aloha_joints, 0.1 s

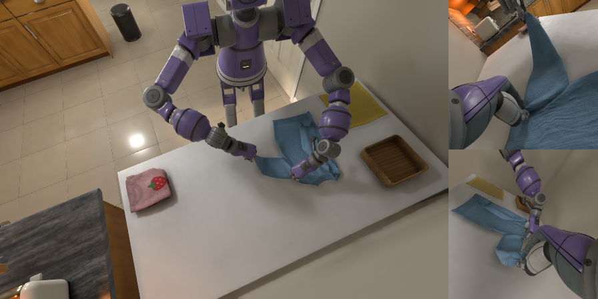R joints 83 46 -82 99 93 -45 -33, 465 -63 939, 2 9 -100, 25 96 9, 0, tips 17 41 123, 17 57 124, 6 45 63, -11 43 56. L joints 72 35 -75 62 -79 48 118, 540 151 815, 1 0 -100, -33 94 0, 0, tips 16 -40 123, 17 -56 124, 7 -45 63, -10 -43 56. Torso joints 493. Base. Camera 888 -149 1833, -47 -2 -88, 13 99 -9
[1.253, 0.616, -1.305, 1.077, -1.373, 0.832, 2.051, 0.00, 0.016, -0.040, 0.123, 0.017, -0.056, 0.124, 0.007, -0.045, 0.063, -0.010, -0.043, 0.056, 1.441, 0.800, -1.430, 1.728, 1.627, -0.787, -0.570, 0.00, 0.017, 0.041, 0.123, 0.017, 0.057, 0.124, 0.006, 0.045, 0.063, -0.011, 0.043, 0.056, 0.493, 0.000, 0.000, 0.000]

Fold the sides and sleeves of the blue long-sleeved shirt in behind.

[1.258, 0.609, -1.303, 1.060, -1.369, 0.838, 2.042, 0.00, 0.020, -0.072, 0.106, 0.022, -0.024, 0.106, 0.007, -0.045, 0.063, -0.010, -0.043, 0.056, 1.457, 0.791, -1.447, 1.714, 1.645, -0.778, -0.584, 0.00, 0.020, 0.072, 0.106, 0.022, 0.025, 0.106, 0.006, 0.045, 0.063, -0.011, 0.043, 0.056, 0.494, 0.000, 0.000, 0.000]
